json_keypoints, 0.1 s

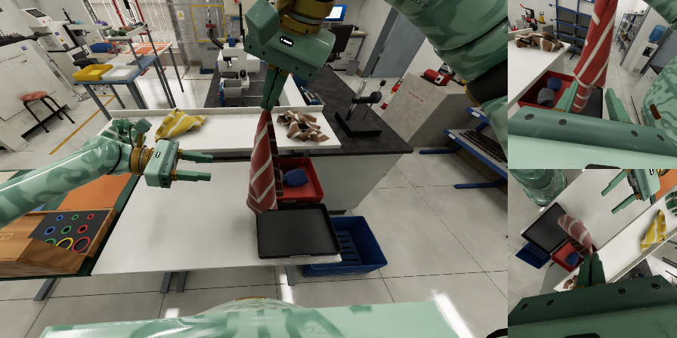R 415 -47 537, 20 21 -96, 39 88 27, 2. L 401 98 379, 4 -96 -26, -100 -4 0, 50. Base. Head -3 48. Camera 112 -4 687, 67 -3 -74, -5 -100 0
{"right": {"points": [391.1, -71.4, 652.0, 410.8, -56.2, 534.1, 419.3, -36.9, 540.0]}, "left": {"points": [396.5, 213.5, 410.1, 366.3, 96.3, 378.9, 436.0, 99.2, 378.6]}, "base": [0.0, 0.0, 0.000], "head": [-0.051, 0.836]}

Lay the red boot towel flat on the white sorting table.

{"right": {"points": [397.0, -70.5, 653.5, 414.5, -55.8, 535.3, 419.6, -37.0, 540.1]}, "left": {"points": [395.9, 212.0, 404.6, 365.7, 94.5, 374.4, 435.4, 97.4, 374.1]}, "base": [0.0, -0.2, 0.000], "head": [-0.054, 0.838]}
